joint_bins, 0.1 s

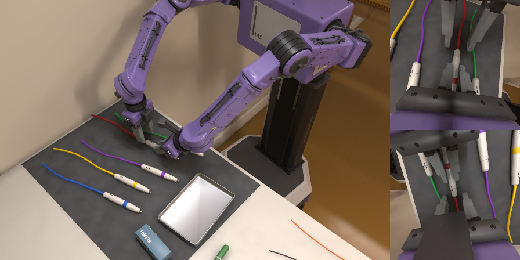R joints 107 4 42 51 -14 -79 -56, 631 -74 50, -4 13 -99, 96 28 0, 36. L joints 115 -5 14 75 71 -40 76, 612 -18 20, 20 -68 -71, -96 -28 0, 17. Torso joints 737. Camera 1019 645 962, -43 -51 -74, -76 65 -1

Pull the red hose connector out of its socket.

126 126 128 128 127 130 129 99 130 130 128 131 128 128 126 1 128
